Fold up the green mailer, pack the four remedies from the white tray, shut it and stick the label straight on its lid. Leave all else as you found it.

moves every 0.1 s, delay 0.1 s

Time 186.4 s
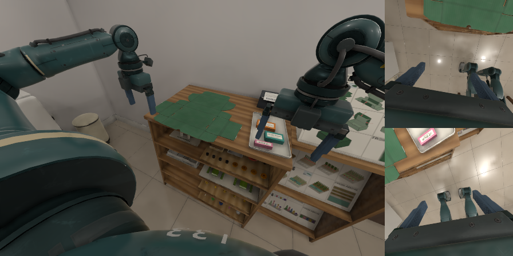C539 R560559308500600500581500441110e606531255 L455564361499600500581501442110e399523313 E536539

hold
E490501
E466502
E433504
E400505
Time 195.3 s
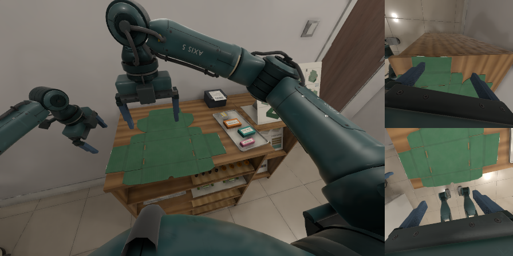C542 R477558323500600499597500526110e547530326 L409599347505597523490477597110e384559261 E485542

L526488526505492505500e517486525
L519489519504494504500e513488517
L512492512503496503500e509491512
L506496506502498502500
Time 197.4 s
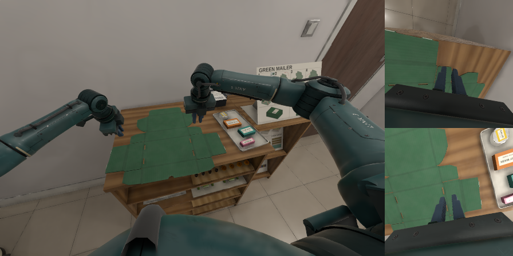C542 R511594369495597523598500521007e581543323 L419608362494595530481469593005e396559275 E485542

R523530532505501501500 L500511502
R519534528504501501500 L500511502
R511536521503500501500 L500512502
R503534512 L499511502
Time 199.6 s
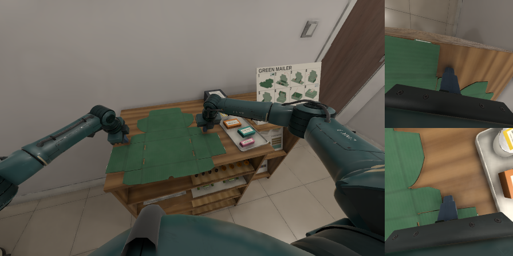C542 R520622384493595531598500521000e582555321 L419622363494595531481469593000e399565275 E485542

R505501479499499500500 L501502472499498499500
R502501479499498500500 L503502472499498500500
R502501480499498500500 L503502472499498500500
R502501480500498500500 L503502472499498500500
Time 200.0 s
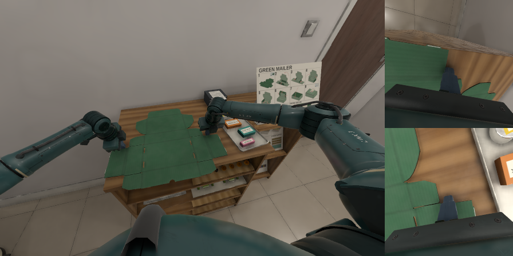C542 R523622376493595531598500522000e588555319 L420622353493595531479468593000e391565268 E485542

R502501480500498500500 L503502473499498500500
R501502480499498500500 L503502473499498500500
R501502482499498500500 L503502473
R502502484 L503502479499499500500
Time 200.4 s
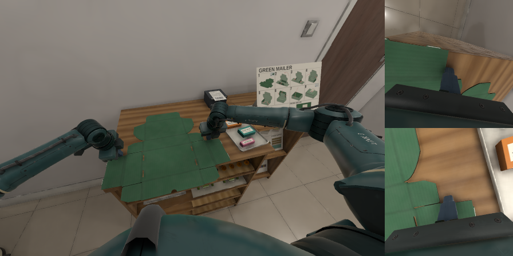C542 R523622368492595531597500525000e592555317 L421622342492595531476468592000e386566260 E485542

R502500488 L502500488499499499514e495497494
R501491496 L499490501498496495509e497493500
R499481501499500499514 L496479511497492490520
R496479499499500499509 L495478513495488484500
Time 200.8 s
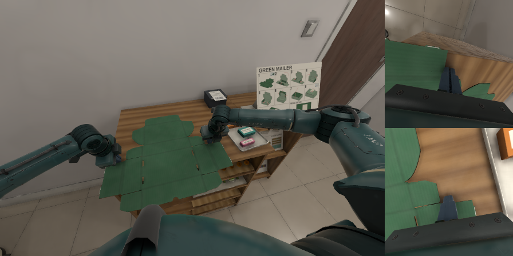C542 R524621363492595530597500526000e595554315 L422621336494595529473470591007e384565257 E485542

R494483489497500499532 L496485510494485480520
R489485473494500499500 L496489509494483478500
R484485458491500498540 L496490508495482478518
R481487450490500497538 L496489508495483478500
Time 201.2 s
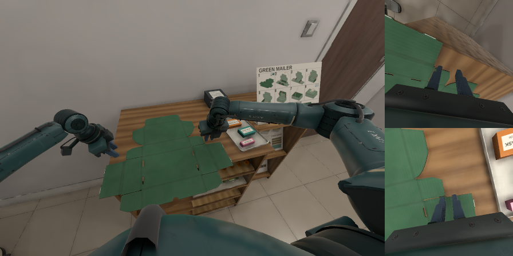C542 R520612355493597524597500526026e593551317 L419613341519596522444492583037e384565258 E485542

R479491449491500497540 L495489508494483478518
R477499450492500497538 L495489509494483478500
R474505451492500498540e475504510 L496489509495483478514
R472509452493500499536 L496490508495485480500
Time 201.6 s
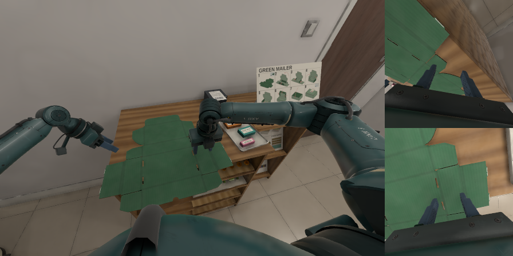C542 R511609334497599512597500526062e585552321 L418609345543587523427519565064e384566257 E485542

R472511453494500498540 L497492507495487483503
R472512453494500498535 L499495505496491488500
R474510457494500499500 L500498503497494491507
R484506472 L503499505494493488500
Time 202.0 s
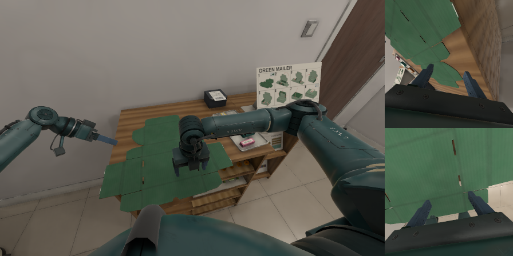C542 R499614314500600503597499526098e571557324 L417606347558577526424540551076e385568258 E485542

L505499508490490483508
R500501500499500500500 L507500510489488480500
L507500510489487478508
L506500510488487478500
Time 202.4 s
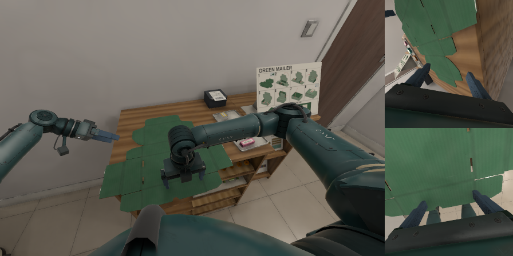C542 R496615309500600500597500526110e569558324 L419606350571566526429562535087e389570261 E485542

L505499511488487478508
L506499511488487478500
L505499511488487478508
L504499510489488480500e506506503
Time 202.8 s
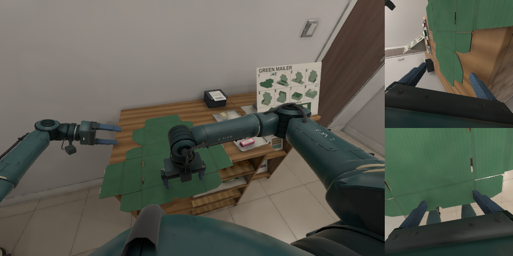C542 R496615309500600500597500526110e569558324 L422605355585542533454589506107e395575265 E485542

L504499510490489481500e499497501
L503499507493492486500e495493500
L500500503496496494500
L499500501499499499500
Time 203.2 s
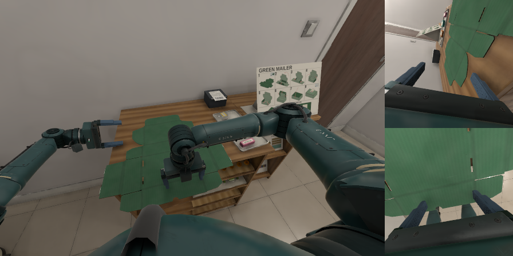C542 R496615309500600500597500526110e569558324 L424605358588526540476597489110e394574265 E485542

L500500500
hold
hold
R500507500
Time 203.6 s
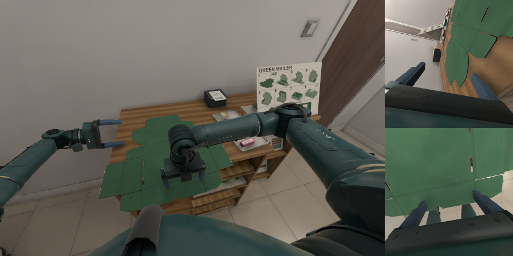C542 R496615309500600500597500526110e569558324 L423605359588526541477597489110e394574265 E485542

R501519500
R502522500
R502516500
R500510500
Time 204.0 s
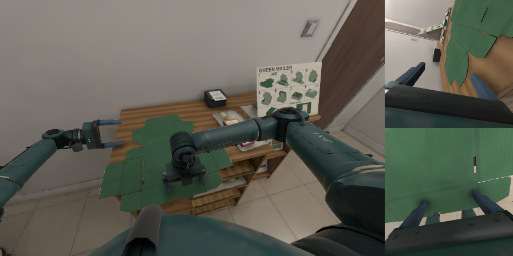C542 R496622309500600500597500526110e569561323 L423605358588526541477597489110e394574265 E485542

R500509500
R500507500 L510501505
L525501511e505497506
L536501515e507495510
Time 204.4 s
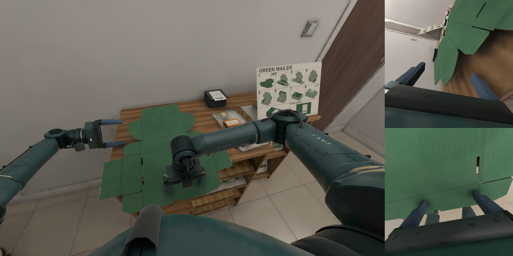C542 R496625309500600500597499526110e569562322 L429605361588526540477597489110e396573267 E485542

L537500516e509495512
L537501516e512496513
L536501516500499500500e513497514
R499491502501500501500 L525495511501499497500e510500509
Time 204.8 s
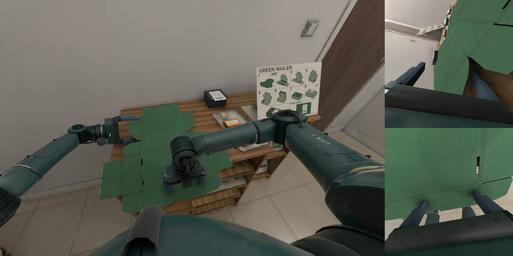C542 R496625309501600500597499526110e569563322 L443605367588526541476597489110e399572271 E485542

R498476505 L508485504504500492496e504503501
R497474507503500501500 L497486499504500491500
R496484508504500501500 L496494498502500495492
R492492515510500503500 L499500499
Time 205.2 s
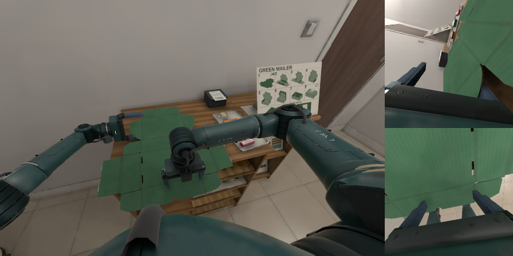C542 R495616312499600504597500526110e569558324 L446601368590516542486599493102e402573273 E485542

R485493526519500505500 L500502500501500499496
R480492533525499506500 L499503499
R478490536527499507500 L499503499500500499495
R481491532524500507500 L499502500
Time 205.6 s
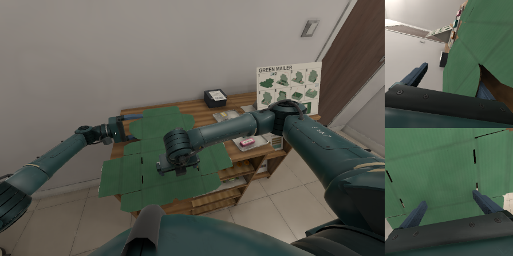C542 R489613323492595532596499526110e566556325 L446602368590514542487599494094e402574273 E485542

R484493526521500507500 L500502500500500500496
R489496518515500505500 L500502499
R495499509508500502500 L499502499500500499495
R498508505507500502500 L499502499
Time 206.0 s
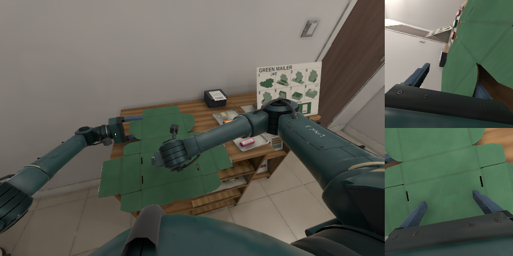C542 R483611333485582556597500526110e561555325 L446603368590513542488599494084e403574273 E485542

R498519505510500503500 L500503500501500500496
R498521504509500503500 L500503500501500500500e504505499
R499517501 L499503499500500499495
R500513500 L500501496506500501500
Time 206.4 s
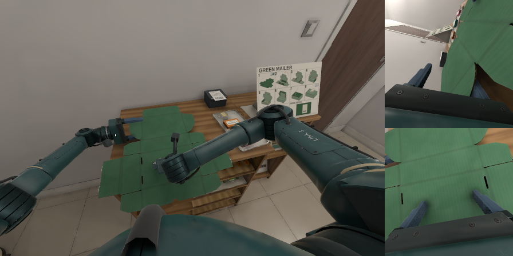C542 R482618335483574565597500526110e560559324 L445604368590513542489599495076e404575273 E485542

R501514499 L501499493515501503495
R501514499 L501499490521502505500
L501498490523503505495e502514490
R501509498498500500500 L501497490523503505500e504514491
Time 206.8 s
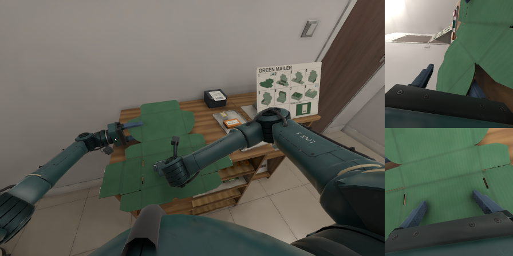C541 R482620335483573566597500526110e559561324 L446604364590506542483596523067e403581269 E485542

L501499490523503505485
L501498489522504507500
L502495489521505508480
L502493489521505509500
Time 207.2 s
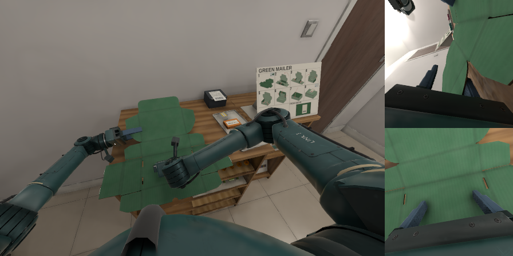C542 R482620335482573566596499527110e559562324 L446603360592502539477583551048e404584266 E485542

L502494489521505508480
L502494489521505507500
L502494490521506507480
L501495491519506506500
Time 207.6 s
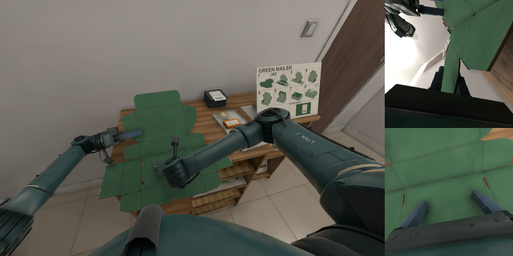C541 R482620335482573566596499527110e559562324 L447600355595502531473556578016e403585264 E485542

L501495492518505504484
L502496492517503503500
L502496491515502503500
L503496490513501503500
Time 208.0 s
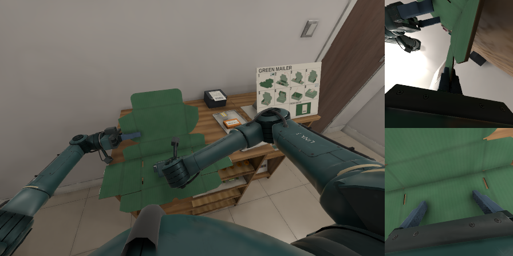C541 R482620335482573566596499527110e559562324 L448598352596500526475535590003e403585264 E485542

L503496488513500503500e490504485
L504496485514500504500
L505497482516500504500
L505498480518500504500
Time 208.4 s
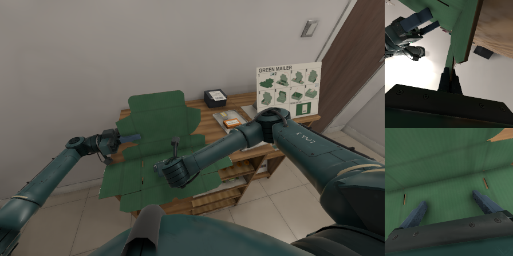C541 R482620335482573566596499527110e560561324 L450596345596500527474510596003e398588256 E485542

L505500479519500505500
L505503479519501505500
L505505478518501505500
L505507479515500504500
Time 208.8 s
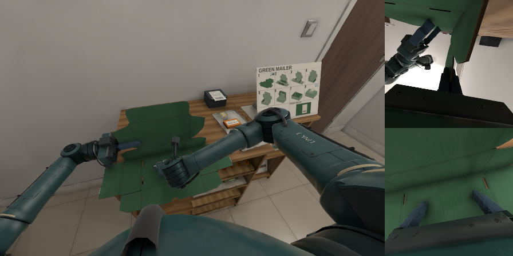C541 R482620335482573566596499527110e559561324 L452596336596500526474480595003e397592246 E485542

L505509481512500503500
L504511483509501502500
L504514484507501502500
L503515486503500501500
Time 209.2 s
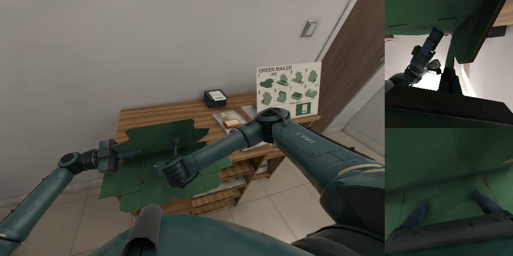C541 R482620335482573566596499527110e559561324 L454599328596500526476462589003e396595239 E485542

L502516489
L500510497
L497501507494501499500
L495494517491501498500
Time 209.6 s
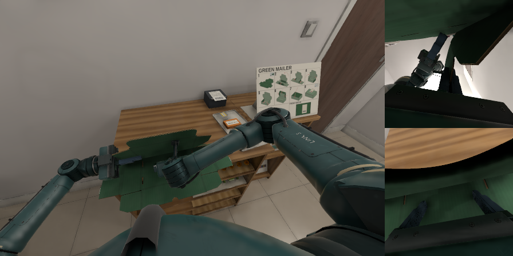C541 R482620335482572566596499527110e559562324 L455600327596500526476462589003e396595238 E485542

L494492522488500497500
L493493525485500496500
L492495528482500495500
L492498529479500494500
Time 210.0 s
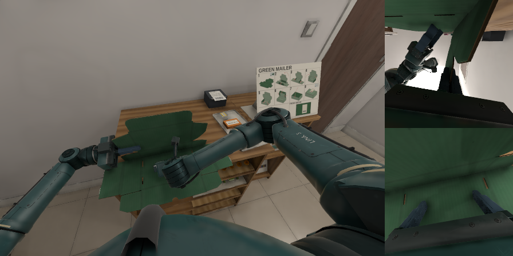C541 R482620335482573566596499527110e559561324 L453596335597500526475478594003e397593244 E485542

L492501529477499494500
R501510500492501498500 L492504528476499493500
R501511501483501496500 L493506527475499493515e507487527
R501512501478501494500 L494507521478500494506
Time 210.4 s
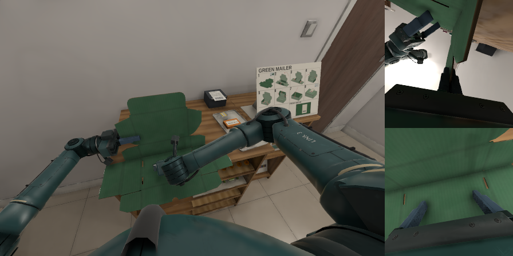C541 R482620335484579559596499527110e560560325 L449597347597500526475519595004e400587259 E485542

R501512501476501494500 L496506515484500496512
R502512501476501494500 L497504511487499497500
R502512501477501494500 L498503509487499497523
R502512501478501494500 L495503506490500497500
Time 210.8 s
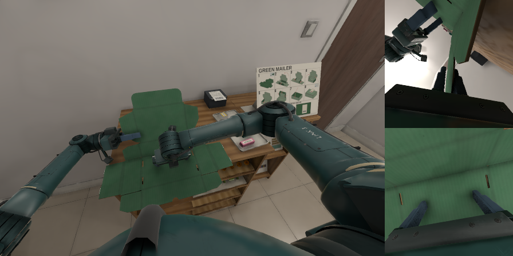C541 R482621335491594534596500527110e560557325 L448598352597500526476538589020e402585264 E485542

R502511501478501494500 L490502503493500498509
R502510501483501495500 L487507498499501503500
R502509501492501498500 L487513493505502510500
L488516489508502514500
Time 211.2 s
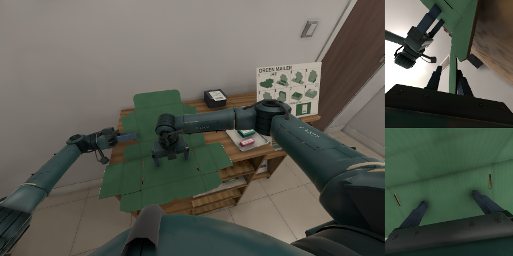C541 R482622335498600507596500527110e556556325 L443601351597505525475541588034e401583265 E485542

L489517488509503515505
L489518488509503515500
L489518488509503515500
L491514491507502511500
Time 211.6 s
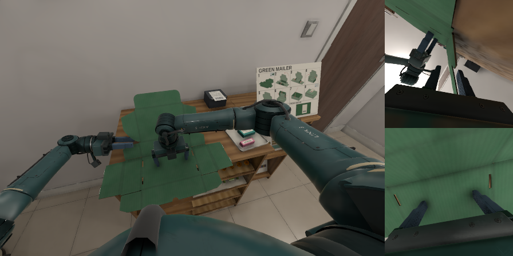C541 R482622335498600507596500527110e556556325 L439607346595521523472526592039e397582261 E485542

hold
hold
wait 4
L500501502
hold
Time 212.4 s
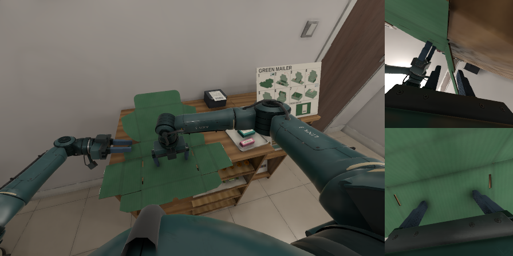C541 R482622335498600507596500527110e556556326 L437610345594527523472519594039e395582259 E485542

hold
L499503500500500501504
L495508496504501506500
L491514491507503512505
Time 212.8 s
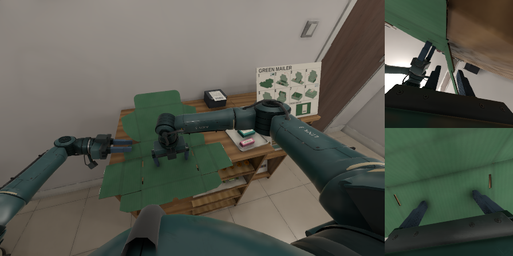C541 R482622335498600507596500527110e556556326 L437610345594527523472519594040e395582259 E485542

L488517488509503515500
L489516489509503514500
L493510494505502508500
L497504499
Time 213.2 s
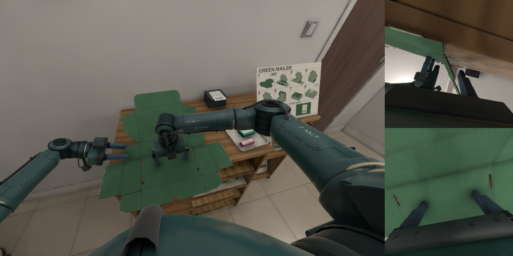C541 R482622335498600507596500527110e556556326 L433616340588542523474502596045e391581253 E485542

hold
L500500501500500500500
hold
L500501500
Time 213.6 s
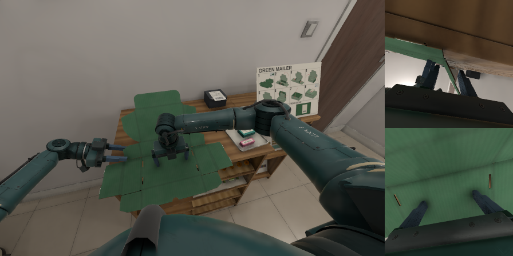C541 R482622335498600507596500527110e556556326 L432617340587544523474500597045e390581253 E485542

L500499495500499500500
L501496490e490497486
L505492485
L511489482
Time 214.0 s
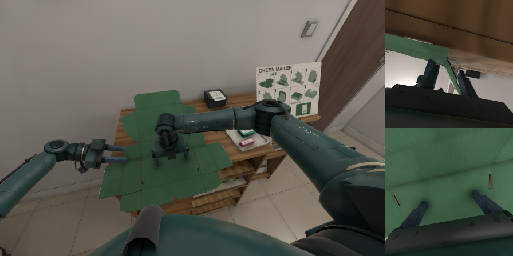C541 R482622335498600507596500527110e556556326 L432615336587544524473500596045e387580248 E485542

L517488483
L521489486
L525491490
L527494493
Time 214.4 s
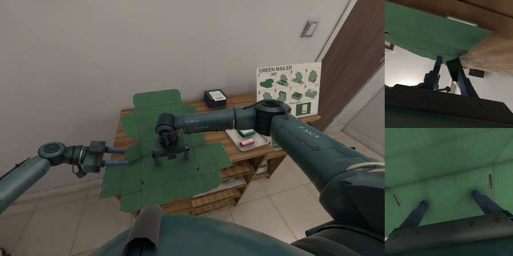C541 R482622335498600507596500527110e556556326 L439611330586544525473499596045e384579242 E485542

L527498499
L525500504
L524499509
L519497509499500499472
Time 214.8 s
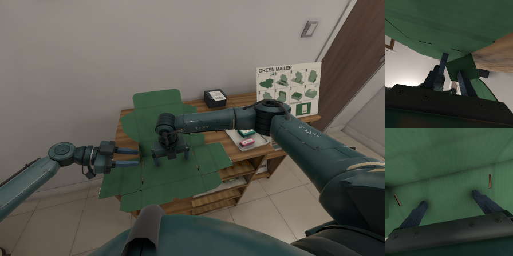C541 R482622335498600507596500527110e556556326 L451609330587544524473500596045e386581244 E485542

L506498489500500497500
L494500466501500496460
L491502456502498495466
L496503457503496493500e486493452
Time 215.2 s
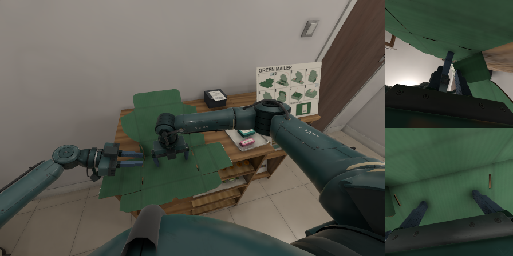C541 R482622335498600507596500527110e556556326 L453608324588541525473500596025e384581239 E485542

L505505462503492492500
L512507466503488492500
L516509466504486491500
L516509465504486491500
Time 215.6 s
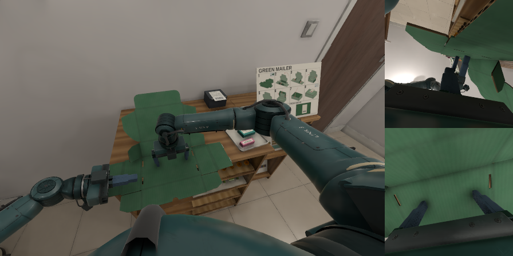C541 R482622335498600507596500527110e556556326 L455610307588530537462499592000e380579218 E485542

L516508465504486491500
L516508466504486492500
L513509471503488493500
L510509478502492495500
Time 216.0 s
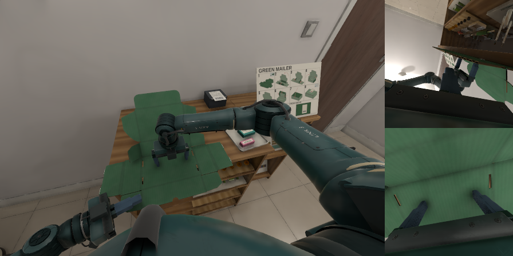C541 R482622335498600507596500527110e556556326 L463614290580514558441499581000e389583192 E485542

L507513487502495496500
L506519492501497497500
L504525497500498499500
L503527502
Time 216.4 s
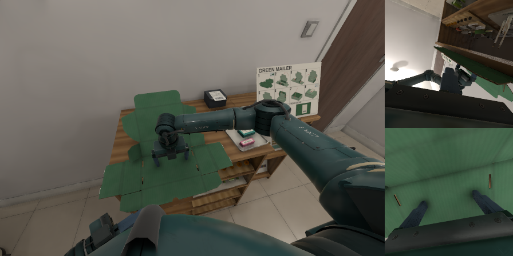C541 R482622335498600507596500527110e556556326 L466619285576509564435500576000e397587185 E485542

L501520505
L499512509
L495506520
L492502529
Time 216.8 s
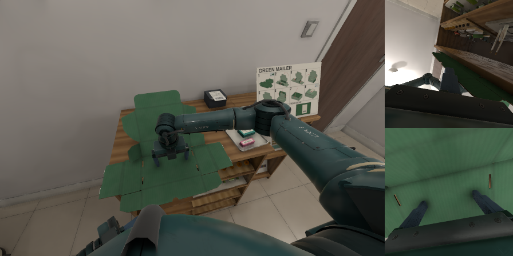C541 R482622335498600507596500527110e556556326 L466627286576509565435500576000e402592186 E485542

L495493520499501501500e486499520
L500485505498501502500
L502484498497502503500
L503486498497502503500
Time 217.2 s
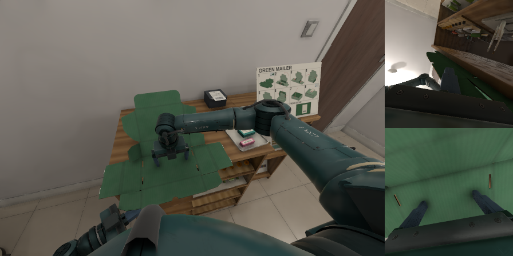C541 R482622335498600507596500527110e556556326 L464624293576512564436500577000e395590194 E485542

L502485502497503504500
L501482506497504505500
R501511501 L499482510496506506500
L498484513496508507500
